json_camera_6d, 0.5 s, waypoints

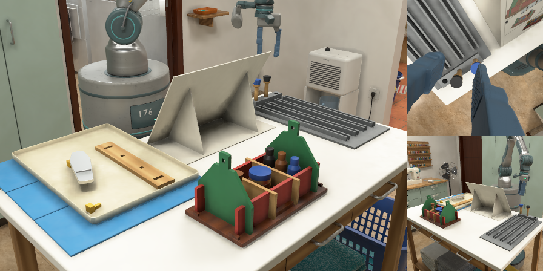R 213 -297 1720, -2 95 31, -99 -6 12, 42. Base. Camera 1513, -1 -91 -41
{"arm": {"position": [0.213, -0.297, 1.720], "rotation": [-0.129, 0.304, -0.944, -0.991, -0.058, 0.117], "gripper": 0.042}, "base": [0.000, 0.000, 0.000]}

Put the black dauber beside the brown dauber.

{"arm": {"position": [0.228, -0.275, 1.807], "rotation": [-0.126, 0.315, -0.941, -0.992, -0.056, 0.114], "gripper": 0.042}, "base": [0.000, 0.000, 0.000]}
